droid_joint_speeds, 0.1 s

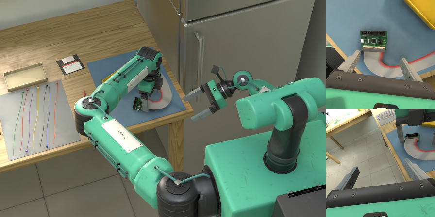R joints 42 23 -47 95 -87 59 -39, 577 55 81, -3 91 -41, 98 -5 -17, 110. L joints 85 26 -97 71 88 -80 -80, 711 172 24, 0 1 -100, 82 -57 -1, 96. Torso joints 584. Camera -576 450 1463, 64 -16 -75, -26 -97 -1

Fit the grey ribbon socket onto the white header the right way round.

[0.00, 0.00, 0.00, 0.00, 0.00, 0.00, 0.00, 0.00, 0.00, 0.00, 0.00, 0.00, 0.00, 0.00, 0.00, 0.13, 0.000]
